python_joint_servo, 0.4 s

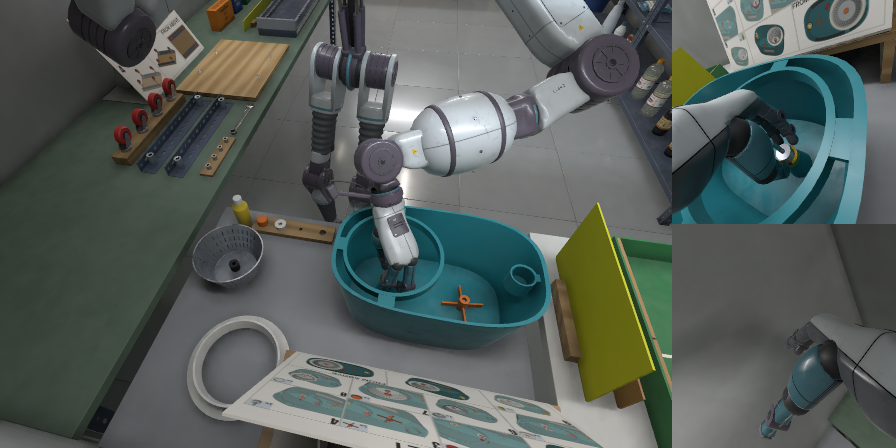R joints 75 14 -27 119 10 -102 99, 727 -32 779, 68 60 -43, 70 -71 11, 119, tips 21 -14 152, 30 130 154, 6 130 155. L joints 42 55 -61 114 16 -90 106, 568 325 83, 2 -1 -100, -64 -77 0, 25, tips 11 -35 154, 43 -74 155, 15 -87 155. Torso joints 551. Camera 973 385 749, -57 -26 -78, -38 92 -2
right.servo_j([1.305, 0.241, -0.468, 2.081, 0.179, -1.785, 1.735])
right.gripper.move(0.119)
right.move_thumb(0.021, -0.014, 0.152)
right.move_index(0.030, 0.130, 0.154)
right.move_middle(0.006, 0.130, 0.155)
left.servo_j([0.724, 0.951, -1.066, 1.982, 0.276, -1.576, 1.848])
left.gripper.move(0.025)
left.move_thumb(0.011, -0.035, 0.154)
left.move_index(0.043, -0.074, 0.155)
left.move_middle(0.015, -0.087, 0.155)
torso.move(0.551)

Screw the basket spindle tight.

left.move_thumb(0.031, -0.036, 0.154)
left.move_index(0.027, -0.085, 0.155)
left.move_middle(0.000, -0.076, 0.155)
